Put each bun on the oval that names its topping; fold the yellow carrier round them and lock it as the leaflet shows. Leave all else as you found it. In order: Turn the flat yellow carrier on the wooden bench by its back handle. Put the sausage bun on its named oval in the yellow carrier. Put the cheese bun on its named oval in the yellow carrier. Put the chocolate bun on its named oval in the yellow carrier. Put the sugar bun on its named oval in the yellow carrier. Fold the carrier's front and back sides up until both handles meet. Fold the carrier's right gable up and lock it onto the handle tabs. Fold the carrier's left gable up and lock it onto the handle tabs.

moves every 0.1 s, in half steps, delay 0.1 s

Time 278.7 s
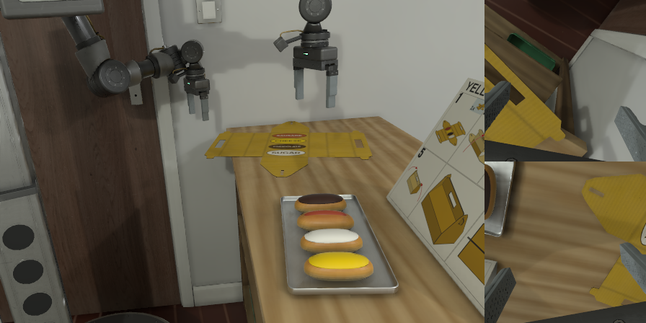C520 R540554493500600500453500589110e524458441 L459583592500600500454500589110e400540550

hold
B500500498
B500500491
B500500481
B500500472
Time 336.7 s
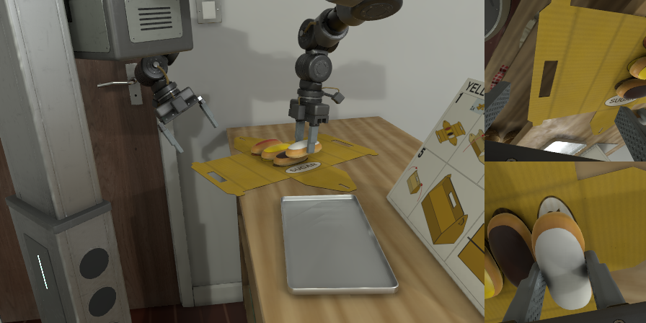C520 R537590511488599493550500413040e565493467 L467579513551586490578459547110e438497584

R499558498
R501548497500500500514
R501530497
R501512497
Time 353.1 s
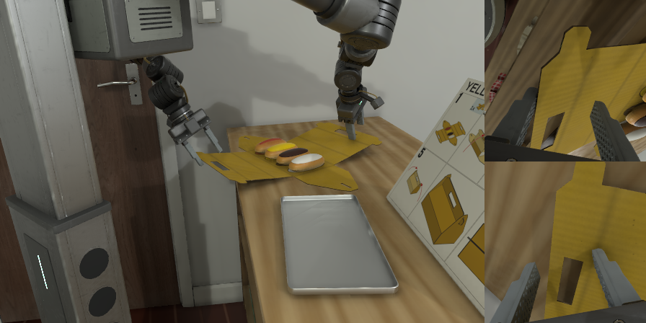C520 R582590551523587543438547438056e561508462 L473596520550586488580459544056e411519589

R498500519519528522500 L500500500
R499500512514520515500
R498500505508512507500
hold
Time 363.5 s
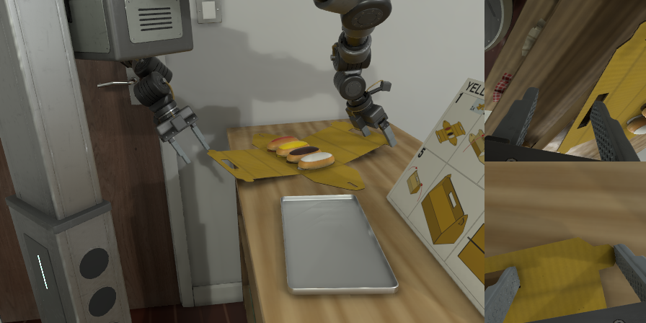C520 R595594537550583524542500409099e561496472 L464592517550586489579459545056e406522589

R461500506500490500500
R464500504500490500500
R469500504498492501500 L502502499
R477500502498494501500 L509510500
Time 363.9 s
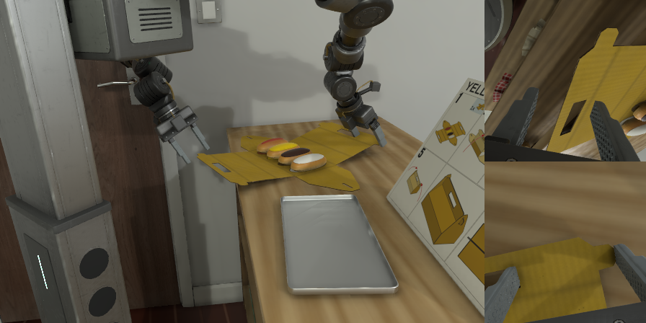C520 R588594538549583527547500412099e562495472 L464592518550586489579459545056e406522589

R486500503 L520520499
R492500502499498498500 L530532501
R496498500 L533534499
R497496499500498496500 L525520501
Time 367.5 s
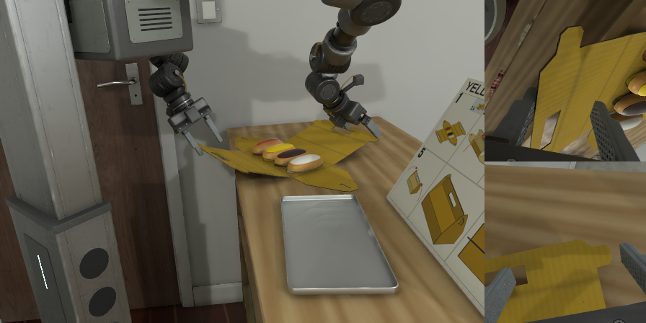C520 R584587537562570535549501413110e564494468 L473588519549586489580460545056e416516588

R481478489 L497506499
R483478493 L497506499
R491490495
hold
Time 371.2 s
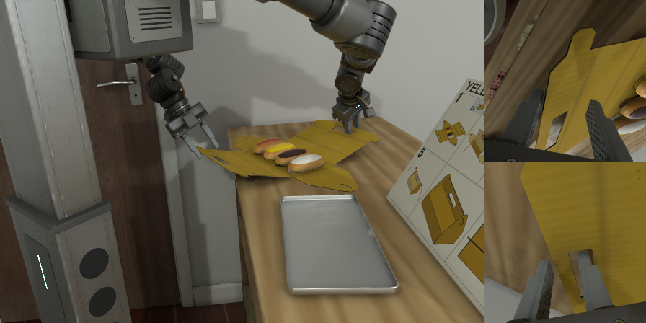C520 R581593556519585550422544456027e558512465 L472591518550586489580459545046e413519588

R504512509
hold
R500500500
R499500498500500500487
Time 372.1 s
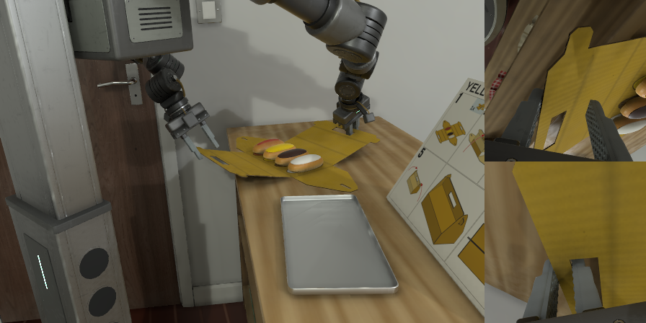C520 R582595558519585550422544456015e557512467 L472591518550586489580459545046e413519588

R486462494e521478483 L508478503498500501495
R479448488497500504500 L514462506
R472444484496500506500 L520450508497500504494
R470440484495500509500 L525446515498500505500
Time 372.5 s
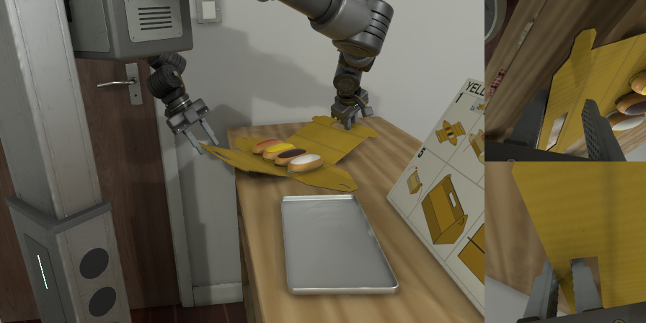C520 R579588557518585549421543456015e561508463 L473586519549586488580460545032e418513589

R466444481495500509500 L526448516498500505496
R467450483495500509500 L526456516498498505500
R470458484495500509500 L525462515496498506500
R476468487 L521472512496500506500
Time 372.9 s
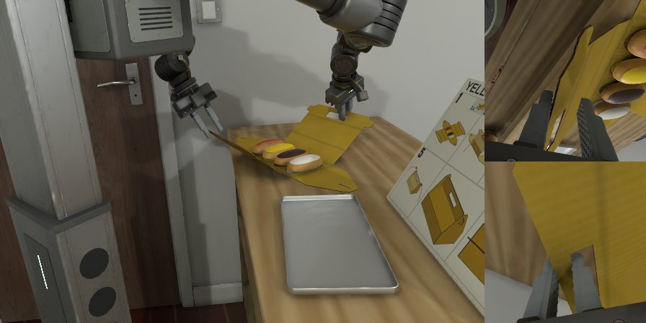C520 R573578553514587547419537455015e564503460 L478576522547588487581464546027e426501591

R481478489497498504500 L516480510498500505500e520464504
R488488493499498503496 L509488505
R495494498499500503509
hold
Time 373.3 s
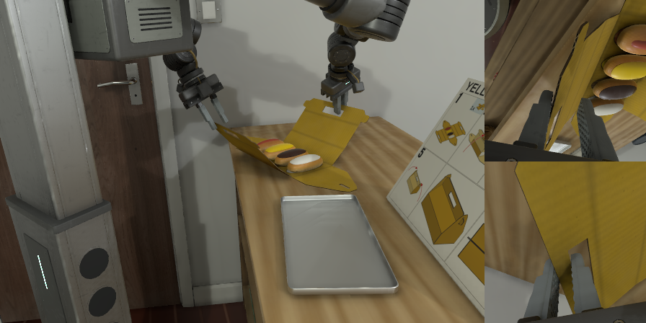C520 R570574551511588546418535454014e565502459 L481573523544589486582467547027e429497591

R500500500500500500490
hold
hold
hold
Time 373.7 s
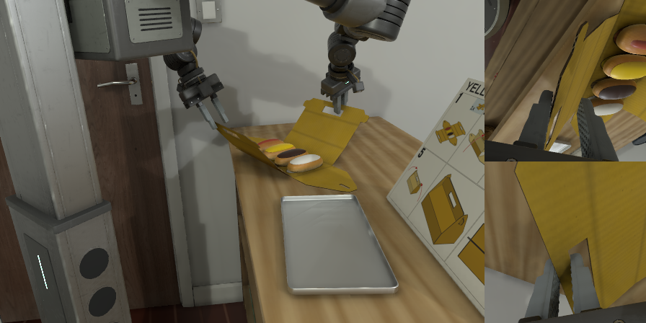C520 R570574551511588546418534454013e565502459 L481573523544589486582467547027e429497591

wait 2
R497498499499500503510 L500498500500500500496
R488492495494500510505 L507494505499500503500
R478484491489500519500 L516486510497500504493
R468476484485500525500 L525478515498500505500
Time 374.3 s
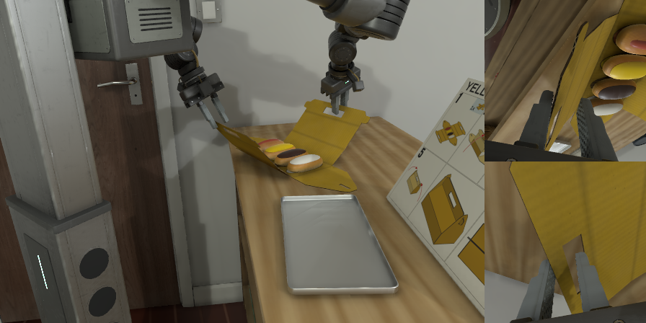C520 R568572550506590543416528453018e565501460 L482572524543589485583468547021e429495591

R461476479484498528500 L530476516496500506496
R455470475487498524500 L536476518494500510500
R448470470489500519500 L539476521493500512500
R445474469493500512500e510484488 L543478524493500512500
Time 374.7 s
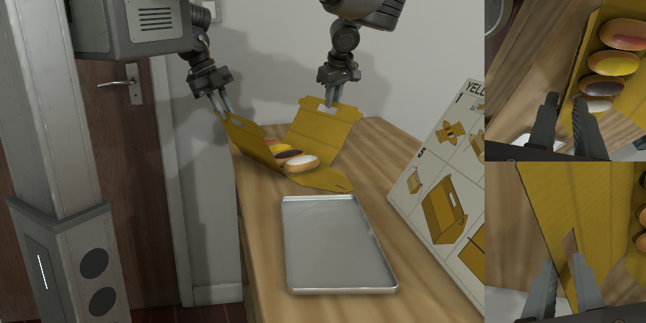C520 R560567546492593535413510451018e566498462 L489567528537591482584475548017e432489592

R448480472495500509500e511482486 L543482524494500510500
R459486475496500506500e510484488 L536486520495500507500
R469492482495500507500 L528490517496500506500
R482496491 L518494509
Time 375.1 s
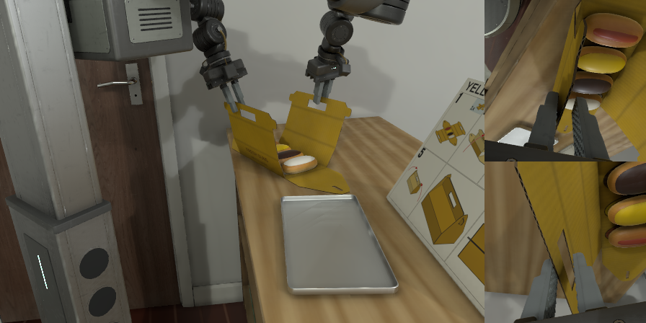C520 R552564541488594532413505451018e567495459 L496564532532592478586482548017e434485591

hold
hold
R500498500500498500482 L500500500502500499483
hold
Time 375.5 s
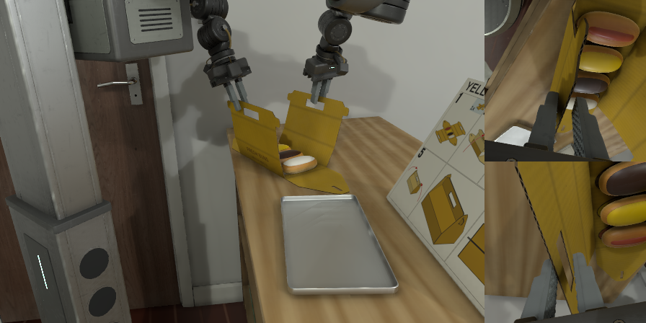C520 R551564541486594531413504451014e567495460 L497564532531593478586483548014e435484591

L500500500500500500500
hold
R501502497500500500500 L499500503
hold
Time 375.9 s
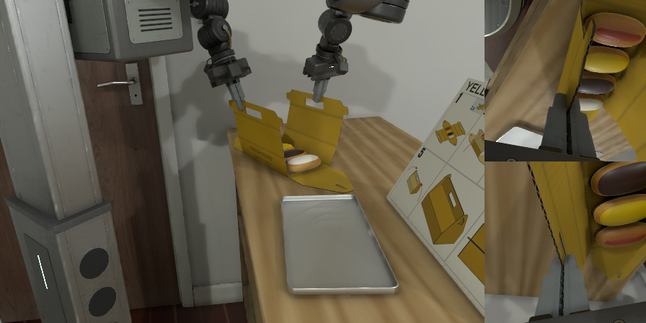C520 R551563541486594531413503451001e567495460 L497564532530593478586483548002e435484590

hold
R484500490507500488500 L502502504493500512500
R468500480513502476500 L507504505484502528500
R456504473515502471500 L514508511482500536500
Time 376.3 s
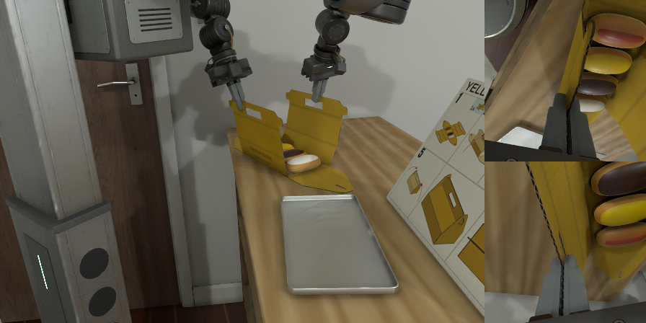C520 R548563539493593535413511453001e568496457 L497564533523594474588492547001e437483589

R456512474513500476500 L520512513481500534500
R464520480504498494500 L522518514490498516500
R472522484495498509500 L525522515501498497500
R479520488488498521500e502494499 L525524515509498482500
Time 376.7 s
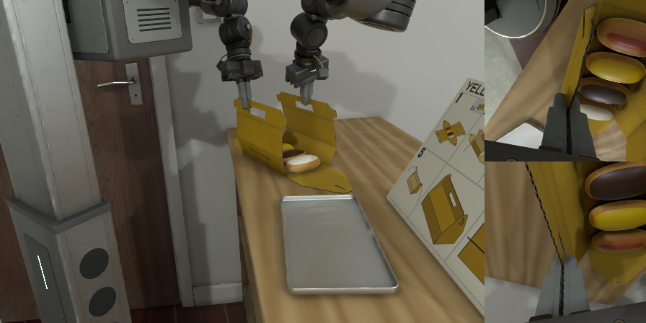C520 R541564535501592539414520454001e568499455 L501565535511594467588506547001e442483585

R476516487486498527500e504482505 L522522514513498476500
R467516483486498527500e502490504 L513514509
R454518474488498521500e498504501 L507510505505498491540
R448520472492498515500 L504506503503498496540
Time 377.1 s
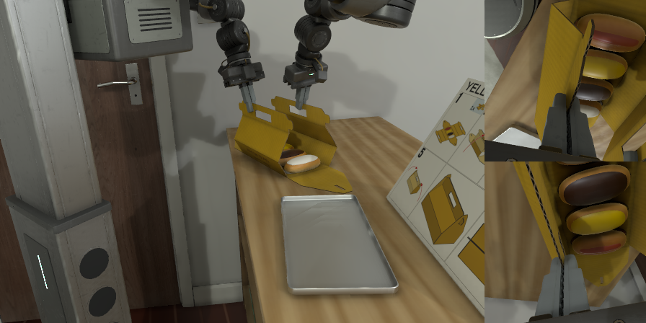C520 R535567532487594532412504453001e568497455 L504567536521594472588494547004e440484586

R451522473 L502506504501498497540
R469516482 L501500502501498497540
R484510490 L504494503501500497527
L522488509505500488500
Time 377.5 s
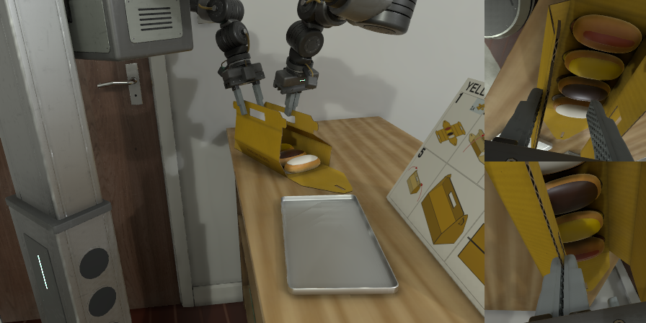C520 R529569529485594531412501453001e568499454 L504568537522594473588493547060e440485587

L544482523510500480500e501488502
L560478533516500472500e503486501
L564478536516500472500e503486501
L544486523511500481500
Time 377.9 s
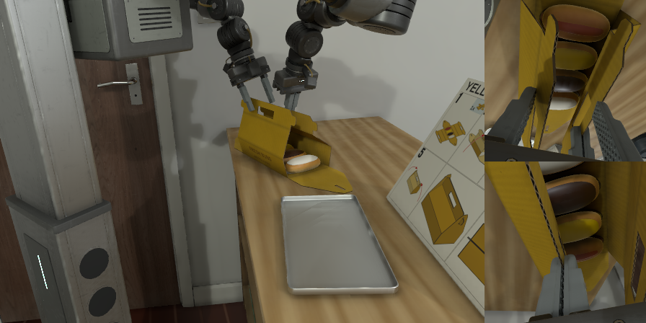C520 R528569529484594531412501453001e568500454 L514564542536591481585475546060e440482587

hold
hold
hold
R499502498 L501520502493500512500
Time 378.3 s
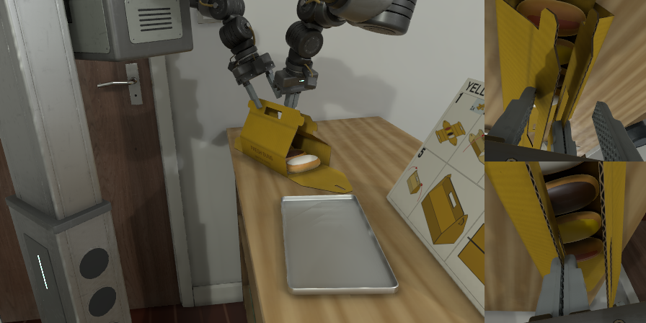C520 R528569529484594530412501453001e568500454 L517563543540590483584471545060e440482587

L501540502485500525476
R499502498 L502546499484500528500
R499504498 L500538500487500524500
L500530500488500521500
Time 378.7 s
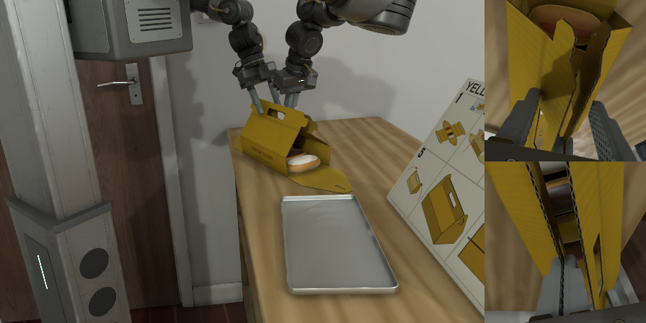C520 R528569529484594530412501453001e568500455 L517570543525593474588490547038e445485582

L498528501489500519500
L500532500495500512500
R499502498498500501510 L500532500498500505500
R499502498498500501509 L500526500
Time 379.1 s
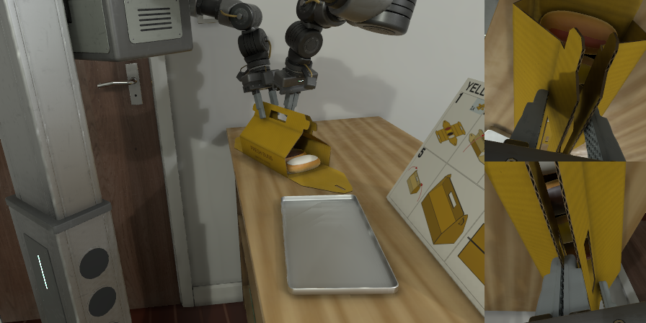C520 R528569529484594531412501453001e567500455 L516575543516594469588500547037e450487578

hold
hold
R502496499 L501508502502500499497
R505478493e511472495
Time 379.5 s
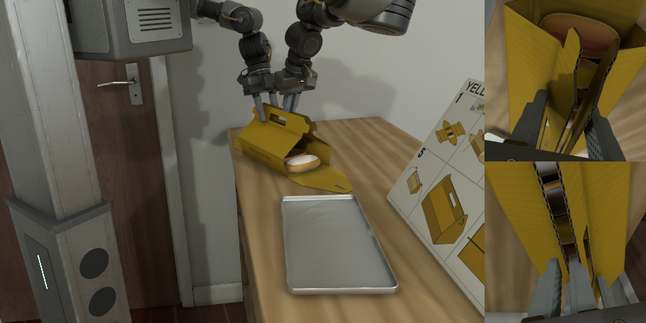C520 R528569528484594530412500453010e567500455 L516576543516594469588500547037e450488577

R510454484500500500514e519450489 L501510502502498499490
R517432472e524434477 L501512502502498499490
R518426460501498502500e528424462 L500514500500500500490
R524448448504498503500e526444439 L500512500
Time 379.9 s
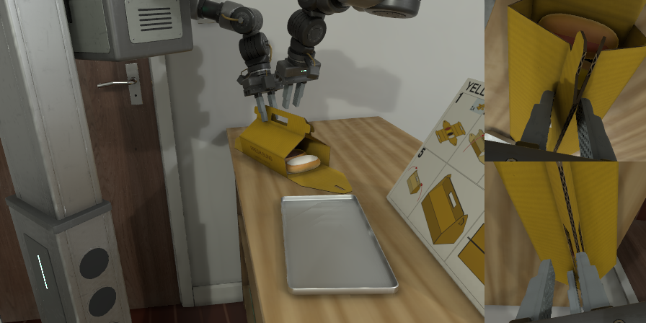C520 R531559524484594530412500453024e572489451 L517577543516594470588500548018e450488577

R527478440504500505500 L500510500
R521498452504500503500
hold
R503500496
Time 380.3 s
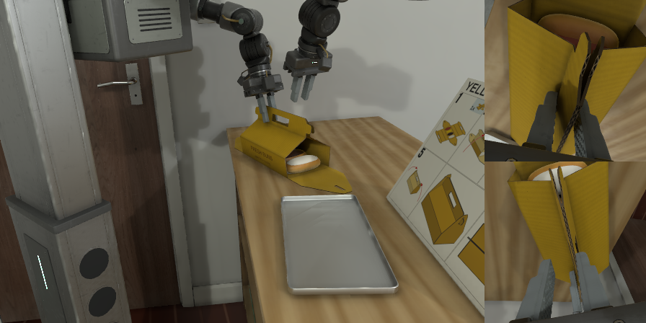C520 R534556514483593533412500453024e574485439 L517577543516594470588500547018e450489577

hold
hold
hold
L502500499
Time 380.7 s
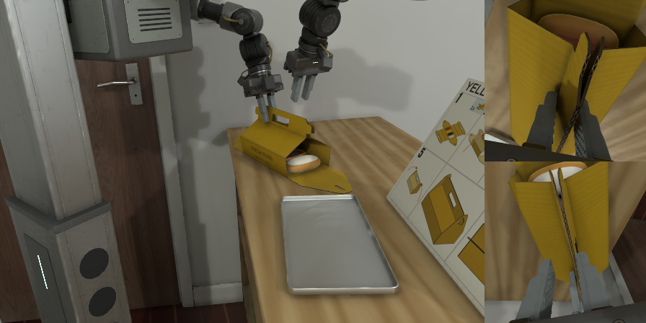C520 R534556515483593533412500452024e574485439 L517577543516594469588500547018e450489577

hold
hold
hold
hold
R509500473503500501500 L499508498
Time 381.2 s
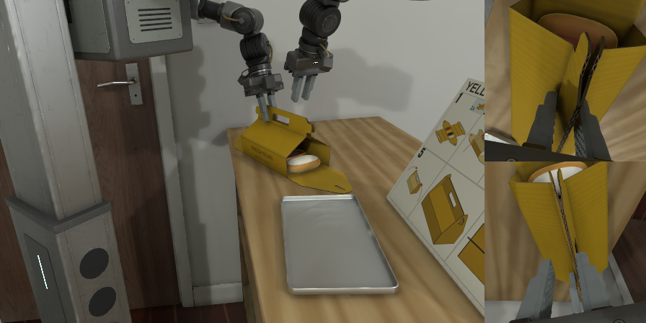C520 R534556515483593533412500452024e574485439 L517577543516594469588500547018e450488577

R520500446506500504500 L499512498
R530500425509500505500 L497514499
R533502422509500505500 L499514498500500500482
R537508426507500505500
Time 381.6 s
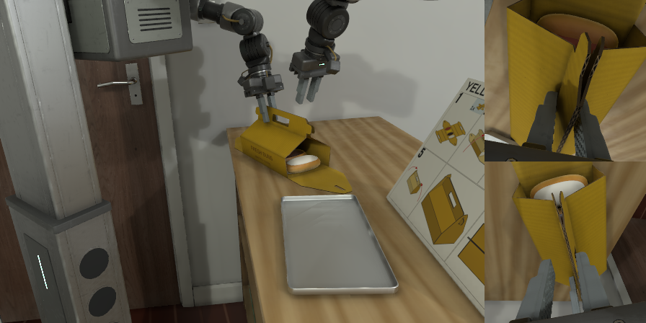C520 R538556505481591536412501452024e575485421 L517577543516594469588500547018e450489577

R536514432507500505500 L500510500500500500500
R536524436506500504500
R536532436506500504500
R536540436506500504500
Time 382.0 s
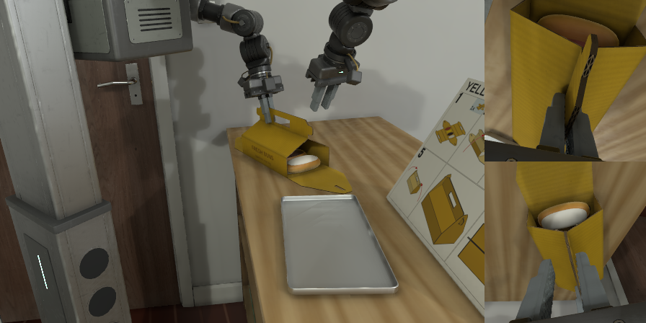C520 R545559491478589540412500452024e572485402 L517578543516594469588500547004e450489576

R536544436509500505500
R532552433
R530560430
R527570427
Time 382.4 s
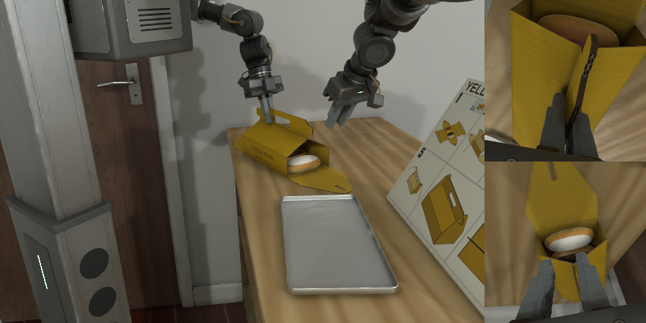C520 R551568478476586544412500452024e567485389 L517578543516594469588500547004e450489577

R524574426
R518568436
R515554448
R507534470
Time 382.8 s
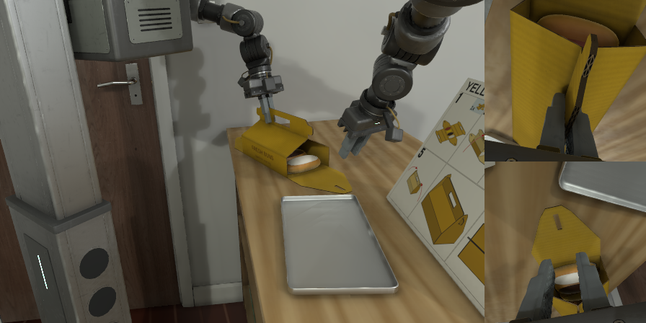C520 R556581465476586544412500452024e564486383 L517578543516594469588500547004e450489577

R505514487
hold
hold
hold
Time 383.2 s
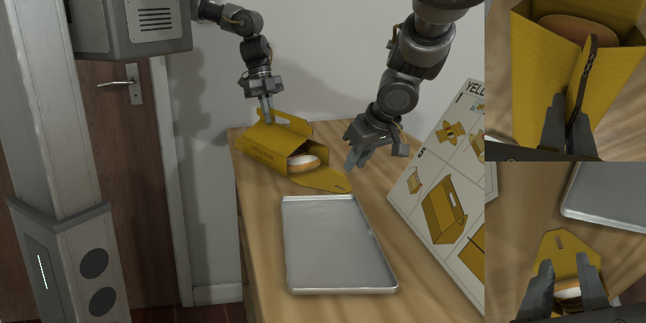C520 R557584462476586544412500452024e563486383 L517578543516594469588500547004e450489576

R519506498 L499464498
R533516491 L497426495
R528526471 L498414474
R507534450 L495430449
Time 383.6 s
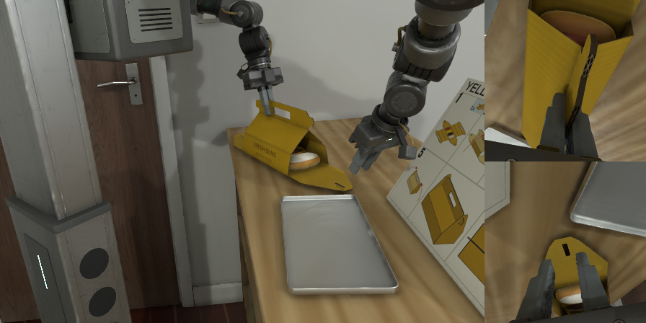C520 R561587460476586544412500452024e563486383 L517568542516594470588500548005e449483579

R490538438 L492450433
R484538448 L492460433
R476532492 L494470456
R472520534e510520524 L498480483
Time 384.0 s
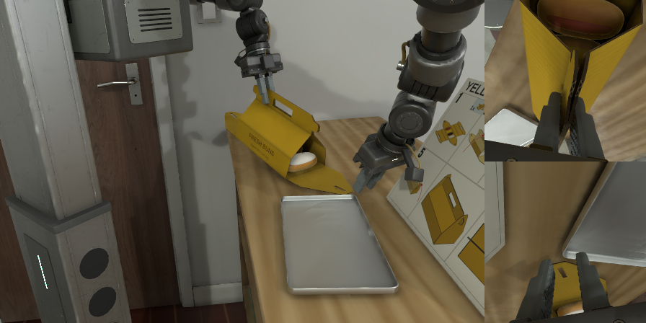C520 R558594451476586545412500452024e562487380 L516559530516594470588500547004e451480578

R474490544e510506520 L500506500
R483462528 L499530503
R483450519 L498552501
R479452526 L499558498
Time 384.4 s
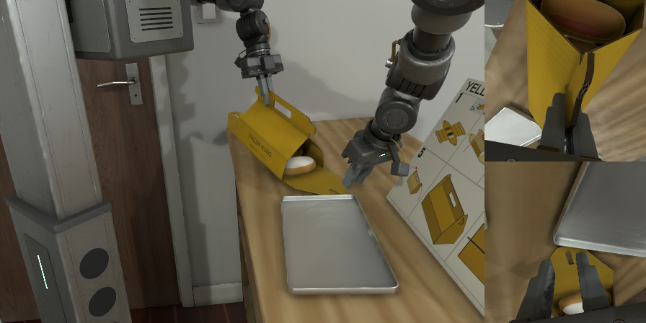C520 R554589458476586544412500452024e563486382 L516563530517593469588500547004e451483577

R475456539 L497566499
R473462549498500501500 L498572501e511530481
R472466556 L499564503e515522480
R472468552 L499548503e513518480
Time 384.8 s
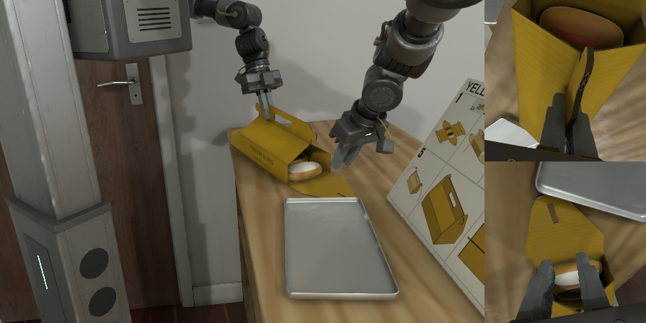C520 R549581467476587544412500453024e564486384 L516575530518592466588500547004e450490576

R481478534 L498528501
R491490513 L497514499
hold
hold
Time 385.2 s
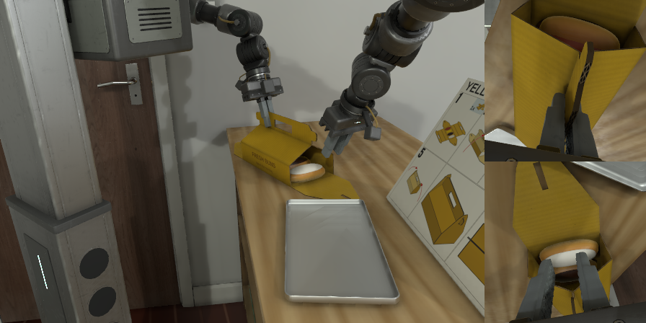C520 R546578471476587544412500453024e565487387 L516577530518593467588500548004e451492575

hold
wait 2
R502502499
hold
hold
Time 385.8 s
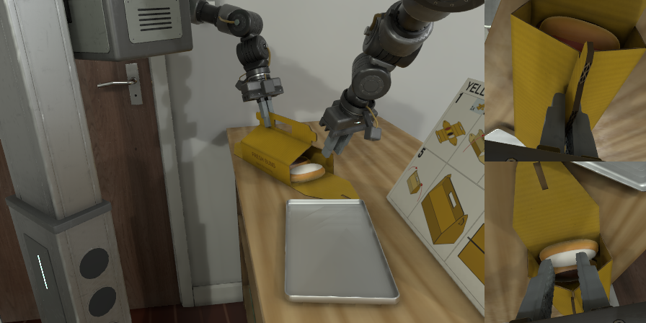C520 R546579471476587544412500452024e565487387 L516577530518593467588500547004e451491575

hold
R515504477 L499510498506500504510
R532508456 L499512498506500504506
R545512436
